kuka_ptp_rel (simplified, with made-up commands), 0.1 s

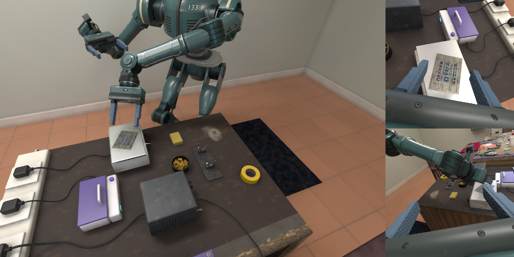R joints 21 40 -3 118 -78 63 -38, 451 -145 265, 34 92 -17, 94 -35 0, 110. L joints 96 6 -114 68 -127 69 95, 672 60 134, 71 25 -66, 31 -95 -2, 73. Torso joints 244. Camera 1046 478 574, -68 -30 -67, -42 91 2

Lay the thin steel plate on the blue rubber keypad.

R: PTP_REL {A1 0.12, A2 0.05, A3 0.01, A4 0.02, A5 0.04, A6 0.02, A7 0.13}
L: PTP_REL {A1 1.77, A2 0.66, A3 1.06, A4 2.99, A5 0.83, A6 2.32, A7 0.45}
SET_torso({t1 -0.9})
